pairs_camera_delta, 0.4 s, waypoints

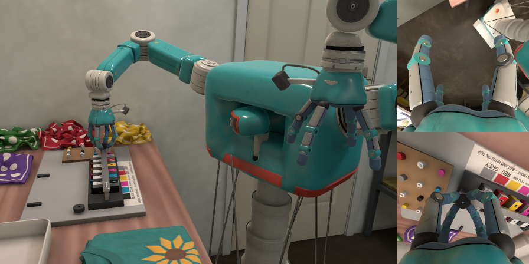R -319 41 1165, -3 95 31, -12 30 -95, 23, tips 0 -17 123, 18 0 123, 0 19 123, -18 0 122. L 211 27 558, -3 96 29, -64 -24 73, 126, tips 0 73 123, 73 0 123, 0 -73 123, -73 0 123. Base. Camera 488, 3 -95 -30

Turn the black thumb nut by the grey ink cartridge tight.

R: position x=-1 y=+0 z=-1 rotation rx=+0.5 ry=-14.0 rz=-4.5 grip=+10 thumb thumb_x=+0 thumb_y=-6 thumb_z=+0 index index_x=+4 index_y=+0 index_z=+0 middle middle_x=+0 middle_y=+5 middle_z=+0 ring ring_x=-6 ring_y=+0 ring_z=+0 | L: position x=+0 y=+0 z=+0
